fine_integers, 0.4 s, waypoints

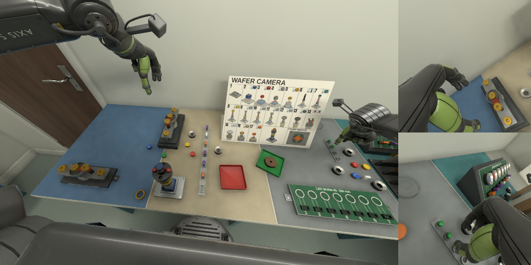R 505 -587 67, 1 -4 -100, 35 -93 4, 13, tips 15 27 124, 16 66 125, 7 43 74, -10 40 66, -21 39 59. L 482 198 314, 0 0 -100, -100 1 0, 63, tips 15 -7 125, 24 -85 126, 6 -86 126, -10 -41 66, -22 -39 60. Base. Head 6 50. Camera 99 6 546, 63 6 -77, 10 -99 0
50502,-58742,6711,30527,5578,60,1264,1507,2710,12407,1553,6630,12495,654,4318,7382,-1027,4003,6571,-2137,3944,5917,48163,19765,31365,22150,-22263,-45,6336,1525,-731,12455,2385,-8546,12556,618,-8587,12563,-976,-4051,6563,-2167,-3873,5974,0,0,0,1008,8803

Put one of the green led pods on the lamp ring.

51187,-59069,2330,30524,5591,53,1250,1522,2704,12404,1543,6648,12494,649,4320,7343,-1036,4052,6527,-2172,3943,5847,48178,19767,31348,22154,-22269,-27,6315,1504,-710,12455,2388,-8528,12556,618,-8578,12565,-980,-4044,6515,-2150,-3875,5985,-2,1,0,1004,8802
